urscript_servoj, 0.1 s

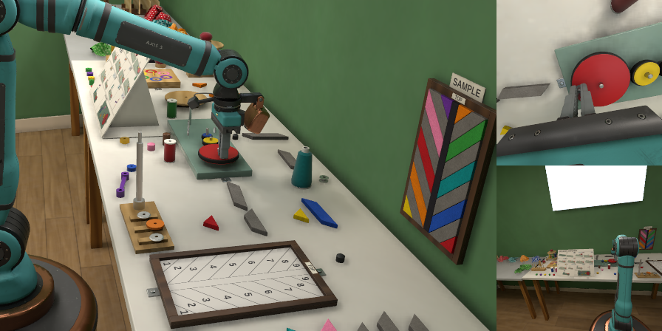R joints 25 -1 110 0 71 -7, 576 -243 60, 0 0 -100, 31 95 0, 7. Base. Camera -290 -1435 690, 57 71 -41, 80 -59 8
servoj([0.4406, -0.0226, 1.9129, 0.0021, 1.2476, -0.1238])
rq_move(239)
set_base([0.000, 0.000, 0.0000])

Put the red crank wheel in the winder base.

servoj([0.4399, -0.0214, 1.9142, 0.0024, 1.2464, -0.1232])
rq_move(213)
